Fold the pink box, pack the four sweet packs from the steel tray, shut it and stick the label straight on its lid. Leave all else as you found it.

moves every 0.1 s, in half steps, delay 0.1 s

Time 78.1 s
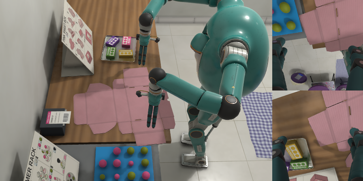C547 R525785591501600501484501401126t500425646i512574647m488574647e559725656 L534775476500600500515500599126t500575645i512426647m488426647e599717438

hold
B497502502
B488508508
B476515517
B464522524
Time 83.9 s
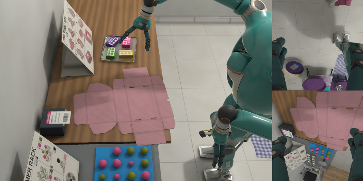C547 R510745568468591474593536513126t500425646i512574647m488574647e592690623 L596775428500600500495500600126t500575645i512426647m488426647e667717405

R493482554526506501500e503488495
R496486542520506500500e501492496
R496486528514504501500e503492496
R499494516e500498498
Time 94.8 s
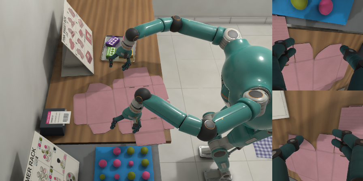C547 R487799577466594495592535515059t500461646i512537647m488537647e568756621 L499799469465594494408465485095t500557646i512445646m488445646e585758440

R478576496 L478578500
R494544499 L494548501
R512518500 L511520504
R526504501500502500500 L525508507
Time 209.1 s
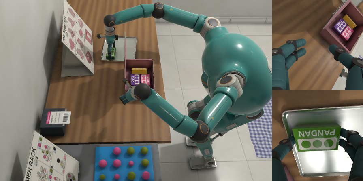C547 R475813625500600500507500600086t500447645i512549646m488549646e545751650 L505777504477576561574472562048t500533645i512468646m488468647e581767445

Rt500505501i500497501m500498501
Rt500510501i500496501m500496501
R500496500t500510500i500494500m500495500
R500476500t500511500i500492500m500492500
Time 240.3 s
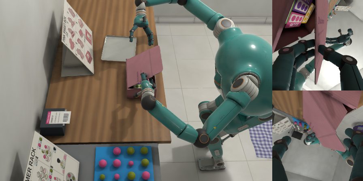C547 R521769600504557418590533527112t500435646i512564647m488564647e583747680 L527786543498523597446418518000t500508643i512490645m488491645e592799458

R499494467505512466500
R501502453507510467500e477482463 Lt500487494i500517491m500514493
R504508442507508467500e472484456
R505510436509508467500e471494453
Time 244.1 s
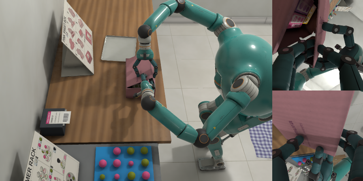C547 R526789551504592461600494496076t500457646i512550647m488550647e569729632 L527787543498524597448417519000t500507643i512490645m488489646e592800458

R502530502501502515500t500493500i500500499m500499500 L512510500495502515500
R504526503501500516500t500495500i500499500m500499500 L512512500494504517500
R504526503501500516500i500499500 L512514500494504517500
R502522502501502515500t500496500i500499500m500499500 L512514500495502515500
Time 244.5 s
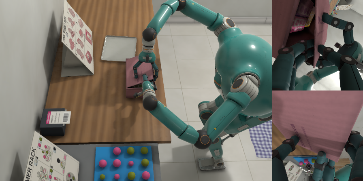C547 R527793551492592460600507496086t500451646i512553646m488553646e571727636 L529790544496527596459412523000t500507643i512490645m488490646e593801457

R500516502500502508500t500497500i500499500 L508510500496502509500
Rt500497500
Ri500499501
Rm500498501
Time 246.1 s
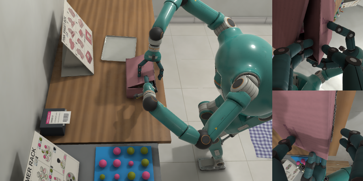C547 R533792553491592462600509499094t500444645i512555647m488555647e574722639 L530792539501535594464413532020t500519645i512481646m488482646e593798455

R500502500 L505488454t500503501m500498501
R508514500500500502500 L511484437496502499500t500500501
R516528499501500504500 L516484432
R516534501501500506500 L511488457500500500500t500499500
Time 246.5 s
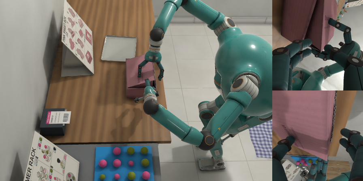C547 R535794553489592462599511498097t500441645i512555647m488555647e574722639 L533789527502538592464414536025t500522646i512480646m488480647e597793450

R512536500501500506500 L503496486
R510534500499502504500t500504501
R508532500500502502500t500505501
R506520501
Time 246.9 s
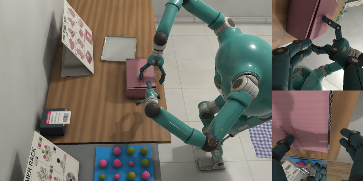C547 R536800553484591462599516498098t500440645i512555647m488555647e574722639 L533788525502538593464414536025t500521646i512480646m488480647e598793449

R504510501t500506501
Rt500507501 L500500500
hold
Rt500508501
hold
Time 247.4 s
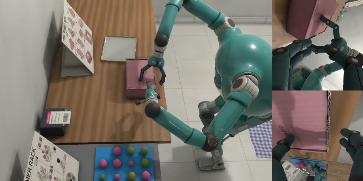C547 R537801553484591461599517497098t500441645i512555647m488555647e574722639 L533788525502538593464414536025t500521646i512480646m488480647e598793449

R502506500t500509501
R502500500
R504490501t500510501
R502466500
R500444500t500501500
R500458500t500495500
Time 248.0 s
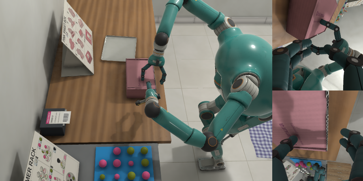C547 R537796553485591462599516498088t500450646i512555647m488555647e575720640 L533788525502538593464414536025t500521646i512480646m488480647e598793449

hold
Rt500495500
R500500500
hold
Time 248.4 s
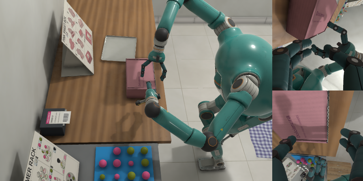C547 R537792553485591462599515497094t500444646i512555647m488555647e576719640 L533788525502538593464414536025t500521646i512480646m488480647e598793449

hold
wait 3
B504502500
B515506500
B526511500
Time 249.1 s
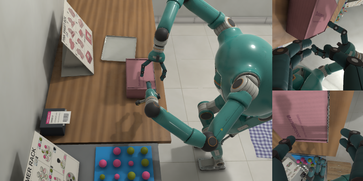C547 R535791552485591462599516497095t500443646i512555647m488555647e573719639 L532787524502538593464414536025t500521646i512480646m488480647e595793448

R493504496 B530513500
R496502497 B524510500
hold
hold
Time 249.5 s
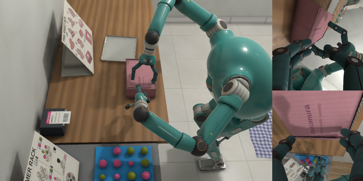C547 R524793547485591462599515498095t500443646i512555647m488555647e563719635 L520789519502537593463414536025t500521646i512480646m488480647e585793444

hold
hold
hold
hold
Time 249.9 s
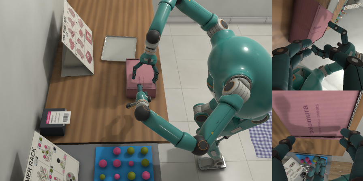C547 R525792547485591462599515498095t500443646i512555647m488555647e564719635 L521788520502538593464414536025t500521646i512480646m488480647e586793444

hold
hold
hold
R493494525500488510500t500507500i500495500m500494500 L462502488490488500500t500499500i500501500m500501500
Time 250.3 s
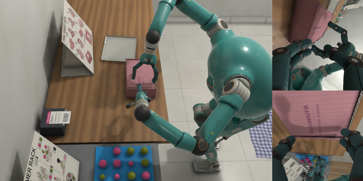C547 R525792547485591462599515498095t500443646i512555647m488555647e564719635 L521788520502538593464414536025t500521646i512480646m488480647e586793444

R488486551500478522500t500513500i500489500m500488500 L421502476479476502500t500495499i500503499m500504499
R488484561499474526500i500489500 L408502473477470503500t500498500i500501500m500502500
R488484561499474524500t500501500i500499500m500499500 L410504471479468504500t500499500m500501500
R486484558501474525500t500507499i500495500m500495500 L410504470481466504500t500502500m500499500
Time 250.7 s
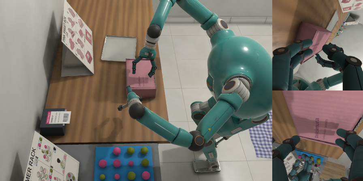C547 R522789559476587457593533515074t500454646i512546647m488545647e568720649 L503789513483551584457419541020t500519645i512481646m488482646e580786447

R486486558501474527500t500497500i500497500m500498500 L408504471482466507500t500501500m500499500
R486486558503474527500t500500499e523524566 L408504473484466507500
R486486558503476527500t500498500i500499500m500499500e526526564 L409506473486464509500
R486486558505476527500t500510499i500492499m500491499e530524561 L409506473488464510500
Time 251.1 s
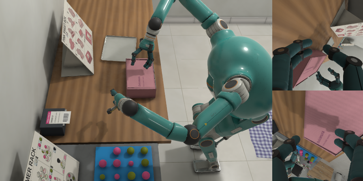C547 R519785572467582453580551532073t500454646i512543647m488544647e574724664 L482791506461560570451422539022t500520645i512481646m488481646e574780451

R486484558505476527500t500502500i500500499m500499500e533522558 L408506473489464512500
R486486558505478527500t500506500i500496500m500496500 L408506473493464513500
R488486559505478527500t500497500i500504500m500504500 L408506473495464515500
R488486559507478528500m500503500 L410508471497464516500
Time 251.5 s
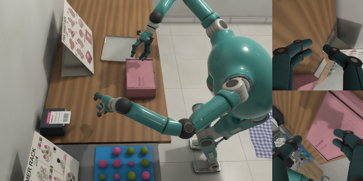C547 R516782585459575449560565547064t500459646i512540646m488540647e581729676 L462792500439559553449420531022t500520645i512481646m488481646e568778458

R487486554507480526500i500503500 L413508474496466518500
R491492533505488515500 L428508475498466520500
L444510474502466521500
L463512472504468521500
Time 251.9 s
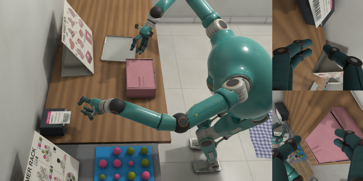C547 R514780592454571447547570554069t500456645i512543646m488543647e586732682 L446794493421550535454413519022t500520645i512481646m488481646e565779464

L481512474503470523500
L493510476503470525500
L497510477505472526500
L499510477509474528500e519562498
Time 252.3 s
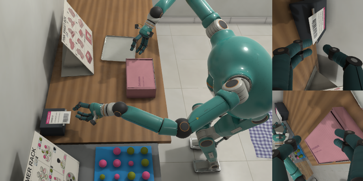C547 R514780592454572447547570554069t500456645i512543646m488543647e586732681 L443795487407534517467406508022t500520645i512481646m488481646e569786460

L499510477509478526500e518572512
L499508484505486517500e510548512
hold
hold
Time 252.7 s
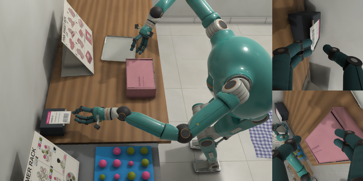C547 R514780592454572447547570554069t500456645i512543646m488543647e586732681 L443797484403521508479402502022t500520645i512481646m488481646e571796461

hold
L485522503501500506500
L472542507502500513500t500496499i500503499m500503499
L462538509502500511500t500497500i500503500m500503500
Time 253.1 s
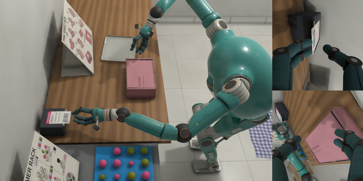C547 R514780592454572447547570554069t500456645i512543646m488543647e586732681 L440801485402516509484401501021t500519645i512481646m488481646e570799465

L456514505t500499500i500501500m500501500
L471500502t500497499i500502499m500502499
Lt500499500i500500501m500500501
R500500500 Lt500497499i500502499m500502499
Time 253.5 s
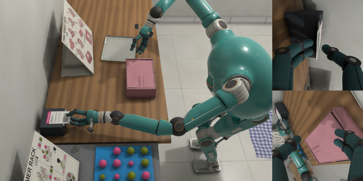C547 R514780592454572447547570554069t500456645i512543646m488543647e586732681 L434803486401514509486401501016t500516644i512484646m488484646e565796471

Lt500499501i500501501m500501501
L500500500t500497501i500504500m500504500
hold
Lt500496500i500505500m500505500
Lt500495500i500505500m500505500
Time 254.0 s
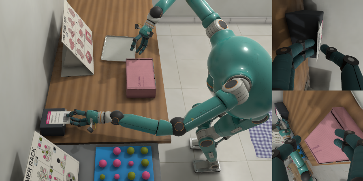C547 R514780592454572447547570554069t500456645i512543646m488543647e586732681 L434803485401514509486401501010t500513645i512487646m488487646e565796471

Lt500495500
Lt500495500i500505500m500505500
Lt500495500i500505500m500505500
Lt500499500i500505500m500505500
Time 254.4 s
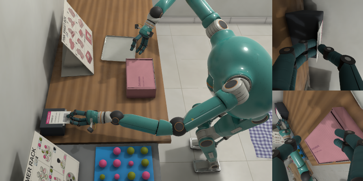C547 R514780592454572447547570554069t500456645i512543646m488543647e586732681 L434803485401514509486401501000t500508646i512492647m488492647e565796471

Lt500498499i500501499m500501499
L500498500t500496497i500502498m500502498
L504488501
L510472500t500494498i500503499m500504499
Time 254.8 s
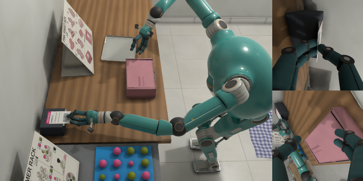C547 R514780592454572447547570554069t500456645i512543646m488543647e586732682 L434803486401514509486401501000t500508645i512493646m488493646e565796471

L512450500498500498500i500504499
L512438500t500496499
L506458501500500498500i500505498
L500488502
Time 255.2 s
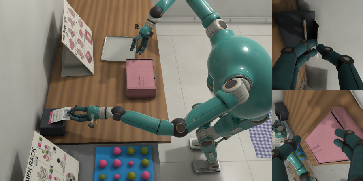C547 R514780592454572447547570554069t500456645i512543646m488543647e586732681 L436792486401515508485401502000t500506645i512492647m488493647e566792467

L498498500
hold
L505498505500500498500
L529486530498500489500e508494483
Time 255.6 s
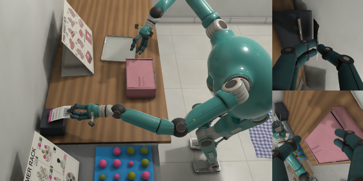C547 R514780592454572447547570554069t500456645i512543646m488543647e586732681 L436791486402516508484401501000t500506645i512493647m488493647e566792467

L554470554498500479500
L566462567497500475500
L568466569497500475500
L566468568499500477500
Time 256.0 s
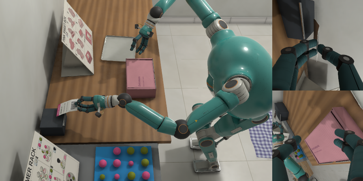C547 R514780592454572447547570554069t500456645i512543646m488543647e586732681 L447785498405530508470405503000t500506645i512493647m488493647e567789463

L568472569498500479500
L570478569497502483500
L570482567499502485500
L570488567500500490500
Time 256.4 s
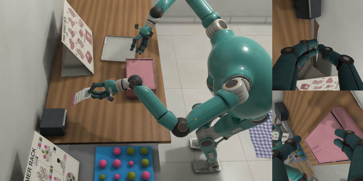C547 R514780592454572447547570554069t500456645i512543646m488543647e586732681 L462780513410543508457410504000t500506645i512493647m488493647e566786465

L570492567499500494500
L572496568
L574500566m500505498
L574502566
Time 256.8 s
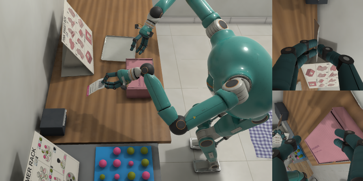C547 R514780592454572447547570554069t500456645i512543646m488543647e586732681 L478778528412547508454412504000t500506645i512493647m488493647e564787469

L572504566
L572506566500500502500e485490525
L574506566e482466517
L575508564501500504500e482450519
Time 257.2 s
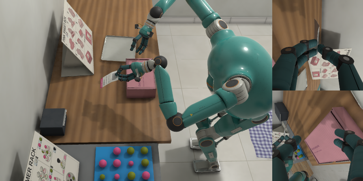C547 R514780592454572447547570554069t500456645i512543646m488543647e586732681 L495779543411546508455411504000t500506645i512493647m488493647e561785474

L575512562501500504500e481446525
L573518562501500506500e479448534
L573520562501500506500e478448549
L575520562500500508500e477448561
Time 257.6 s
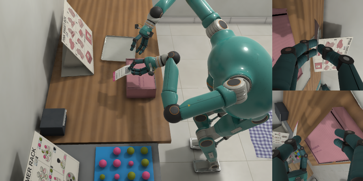C547 R514780592454572447547570554069t500456645i512543646m488543647e586732681 L511782557409541508459409504000t500506645i512493647m488493647e556774481

L575522562500500508500e479448571
L570526559501500506500e484448578
L561528551501500506500e490452580
L541538531e496470558
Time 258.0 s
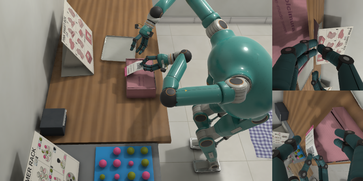C547 R514780592454572447547570554069t500456645i512543646m488543647e586732681 L527787570407536508465407503000t500506645i512493647m488493647e552763498

L520542512500500498500e500486531
L506528501e500496508
hold
L500502500
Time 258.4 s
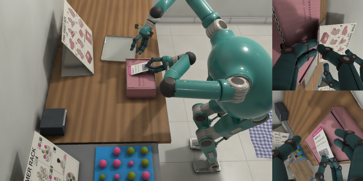C547 R514780592454572447547570554069t500456645i512543646m488543647e586732681 L531794573407535508465406503000t500506645i512493647m488493647e552761502

hold
R499502494
R491508465 L505500503e500492508
R481518433e453484452 L511500504t500497499i500504499m500506497e500486510
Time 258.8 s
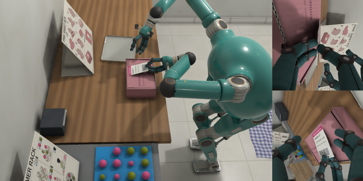C547 R514780591454572447547570554069t500456645i512543646m488543647e584732679 L531794573407536508465407503000t500506645i512493647m488493647e552760503

R476522418500500502500e443482437 L510500502e499490506
R476520416e446486434
R481524425e450496437
R482524437e460500447
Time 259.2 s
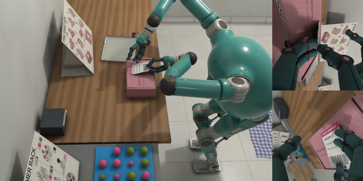C547 R509785573454571447546570554069t500456645i512543646m488543647e572729665 L533794573407536508465407503000t500507646i512492647m488493646e552759504

R489530463e474506468
R498534489e488508489
R500520502
R502508502500498500500 Lt500497499i500503499m500503499
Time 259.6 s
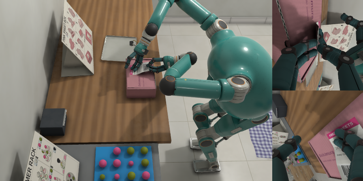C547 R507791567454571447546570554069t500456645i512542646m488542646e568730661 L533794573407536508465407503000t500507646i512492647m488493646e552759504

R500506500 Lt500499500i500501500m500501500
Rm500502500 Lt500501500i500499500m500499500
Ri500503500m500503500 Lt500502500i500498500m500498500
Lt500504500i500497500m500496500
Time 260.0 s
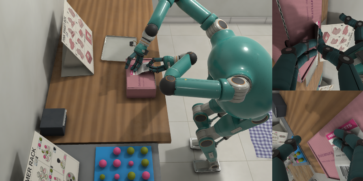C547 R507791567454571447546570554068t500456645i512541646m488541646e568730661 L533794573407536508465407503000t500508646i512491648m488493647e552759504

Ri500504501m500504501 Lt500505500i500496500m500495500
Lt500507500i500494500m500492500
Ri500504501 Li500496499m500492500
Rm500504500 Lm500493500
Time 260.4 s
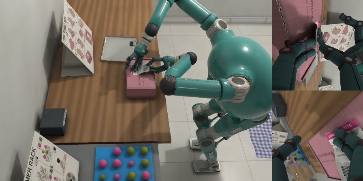C547 R507791567454571447546570554068t500456645i512542647m488542647e568730661 L533794573407536508465407503010t500514646i512486648m488487646e552759504

Ri500504500m500505500 Lm500495500
Ri500505500 Lm500495501
Lm500495501
Rm500505500
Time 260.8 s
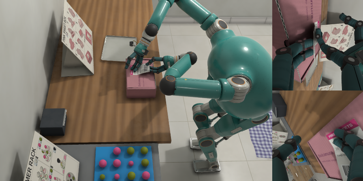C547 R507791567454571447546570554069t500456645i512542647m488542647e568730661 L533794573407536508465407503014t500516646i512484647m488485646e552759504

Li500501499
Rm500505500
Ri500505500 L504502499i500502500
L520500500i500502500m500495502e501484515
Rm500506500 L540498502500502500500e507456536
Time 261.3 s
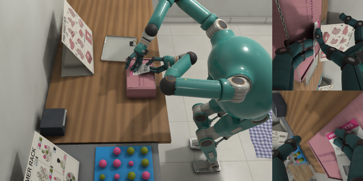C547 R507791566454571447546570554069t500456645i512542647m488542647e568730661 L534794573407536508464407503015t500516646i512484647m488485646e552758505

L554496505e513428548
R499504504 L549490500498500498500m500498501e518418544
R504492503 L525468479499500485500i500503498m500503499e523404488
R512482502 L501454455500502471500t500504500i500497500m500500499e529404420
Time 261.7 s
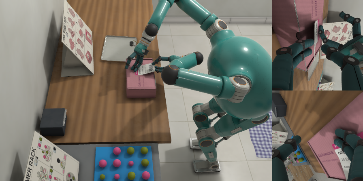C547 R507790567454571447546570554071t500456645i512544647m488544647e568730661 L543792573408538509463407504016t500516646i512486647m488481648e556740510

R536482501i500501500m500502500 L483450435502502468500t500512500i500487500m500492499e532428372
R559494502i500497500m500497500 L474458425502502470500t500520500i500478501m500482500e536460354
R542514502m500496500 L466468418499502473500t500519500i500479500m500481500
R514526501i500497500m500496500 L459474412499502475500
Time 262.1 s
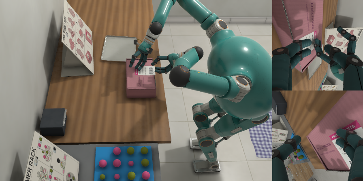C547 R516788567454571447546570554072t500456645i512545647m488546647e572728664 L540782559419557511443418503041t500530646i512472647m488472647e564730480

R500522500 L455478409501502476500
L458478414502502478500e565510389
L474486446501502486500e543504437
R500502500m500502500 Le516498483
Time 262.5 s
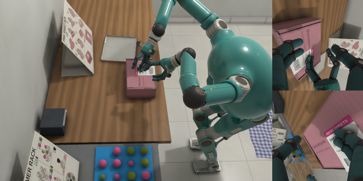C547 R517791567454571447546570554068t500456645i512542646m488541647e571729664 L531778540429570512430429503059t500538646i512462647m488462647e576732457

R502490500i500502500
R510476500m500503500
R536478501m500501500e518484512
R558496504e519488516
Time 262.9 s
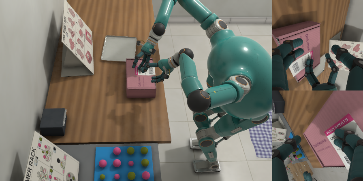C547 R519788567455571447546570554070t500456645i512543646m488543647e573727666 L531778539430570513430429504060t500538646i512462647m488462647e577731457

R542516502e508500512
R514526501e496510501
R500520500e494508499
hold
